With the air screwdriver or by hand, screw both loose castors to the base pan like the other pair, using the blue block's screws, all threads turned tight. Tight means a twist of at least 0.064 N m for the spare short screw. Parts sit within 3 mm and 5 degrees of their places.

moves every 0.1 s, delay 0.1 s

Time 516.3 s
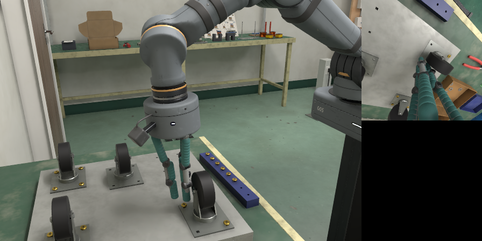C521 R494588384508600500600492504016e540492400

R502461505
R510468511500500500500
R522478520500499501500
R534489530500498502500
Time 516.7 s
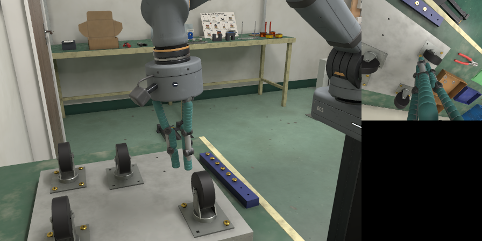C521 R496572388507600499600493504018e544484404

R542497536500498503500
R545502538501498503500
R543510537501499502500
R539520534501499502500e531491509
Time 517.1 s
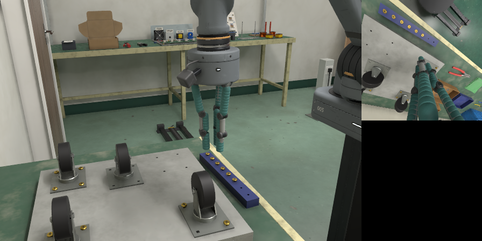C521 R512571401502600499600498506020e563472410

R530529526
R519536515501499500500
R508538507
R502533503501500500500
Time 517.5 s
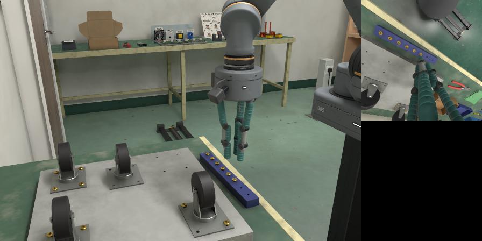C521 R525583412500600499600500508020e570471414

R501522500
R501513500
R500506500
R499503500
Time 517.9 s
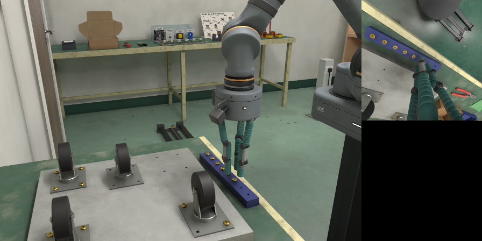C521 R526594413500600500600500508020e564475413

R500501500
hold
hold
hold
R500504500500499500500
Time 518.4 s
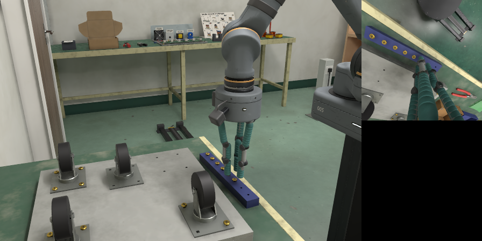C521 R526594413500600500600500508020e564475413

R500508500
R500510500500499500500
R500508500500498500500
R500506500
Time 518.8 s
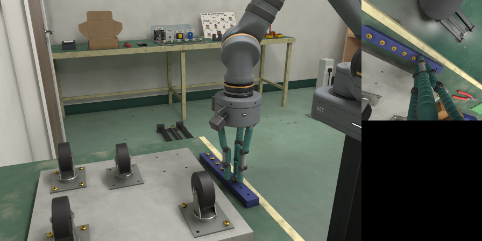C521 R526598413500600500600500509020e562476413

R500504500
hold
hold
R500500500500500500480
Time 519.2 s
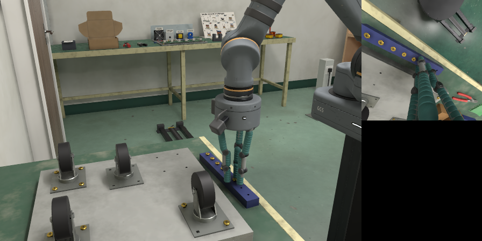C521 R526599413500600500599500510020e561477413

hold
hold
hold
hold
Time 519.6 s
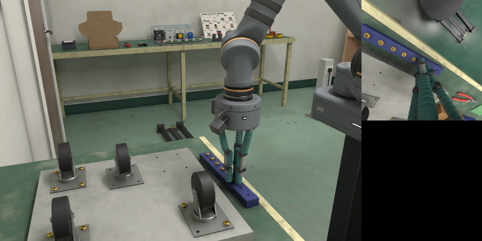C521 R526599413500600500599500510011e561477413

hold
hold
hold
R500497500
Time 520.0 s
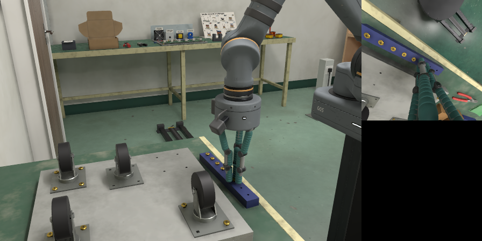C521 R526599413500600500599500510011e561477413

R500493500
R501484500
R500473498
R496464492500496500500
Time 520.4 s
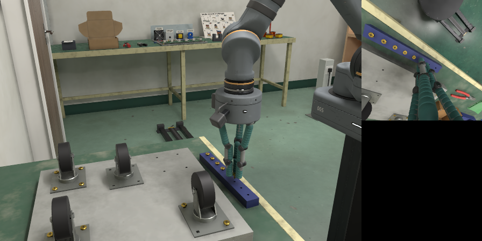C521 R526594413499600500599501510011e563475413

R491459485500490499500
R484459472500481499500
R478462460500474499500
R475470452500470500500
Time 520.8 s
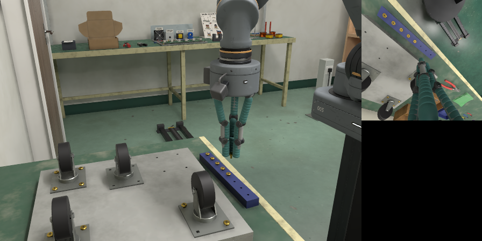C521 R521576404500600500595500531011e570470411

R473480449499468500500
R472490448499467500500
R472498449499467500500
R474504452499469500500
